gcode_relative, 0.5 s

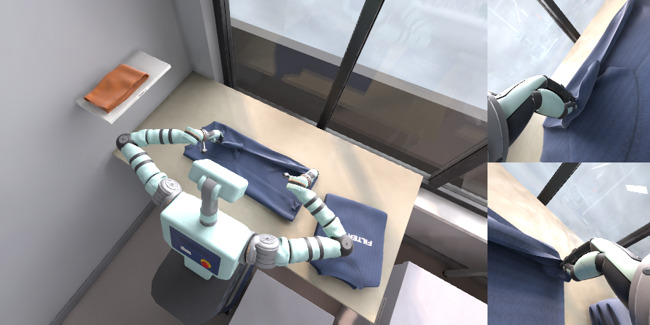R 573 -270 36, 25 -11 -96, 89 -36 27, 0, tips 13 43 100, 18 44 104, 3 44 104. L 522 236 56, 15 -7 -99, -92 36 -17, 0, tips 15 -39 102, 18 -51 106, 5 -45 104. Base. Camera 7 -253 1151, 38 25 -89, 50 -87 -3

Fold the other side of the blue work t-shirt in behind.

T1 G91 G1 X-1.6 Y-0.3 Z-0.3 A0.0 B-0.4 C0.0 S0.0
T2 G91 G1 X-2.4 Y0.6 Z-5.4 A0.0 B-0.4 C-0.8 S0.0
